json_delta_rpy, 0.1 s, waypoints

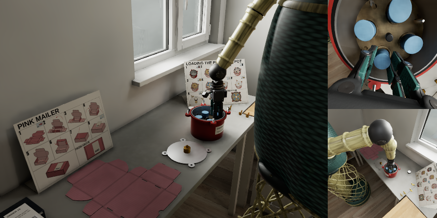R 656 -221 120, -2 -5 -100, 90 -44 0, 34. Base. Camera -343 756 810, 76 -49 -44, -54 -84 0

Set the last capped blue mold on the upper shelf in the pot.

{"arm": {"position": {"x": 0.5, "y": -1.3, "z": -4.4}, "rotation": {"roll": -0.2, "pitch": 0.2, "yaw": 0.5}, "grip": 0.27}}
